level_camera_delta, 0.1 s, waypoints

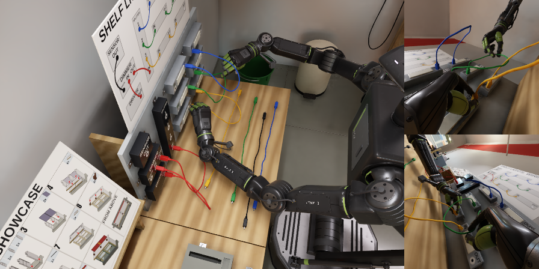R 45 935 1006, -74 64 -19, -37 -63 -69, 0, tips 15 36 124, 16 58 125, 7 44 73, -9 40 65, -21 39 59. L -76 972 864, -47 30 83, -24 86 -45, 0, tips 17 -37 124, 16 -58 126, 7 -45 63, -10 -44 55, -22 -42 50. Base. Camera 1066, -4 80 60, 100 5 0

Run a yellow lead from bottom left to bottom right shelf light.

R500500500499499501500t500501499i500500500m500500499r500500500l500500500 L493501501501501501500t503470486i506531484m500500499r500500500l500500500 B500500500
